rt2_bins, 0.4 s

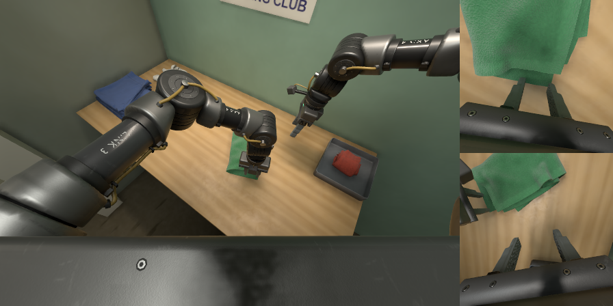R 559 -257 1032, 0 17 -99, 94 -34 -6, 60. L 433 -95 887, 0 0 -100, -26 -96 0, 40. Base. Head 0 57. Camera 120 -1 1533, 54 0 -84, 0 -100 0

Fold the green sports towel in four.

0 128 128 128 128 128 128 117 128 128 121 128 128 128 163 128 128 128 128 128
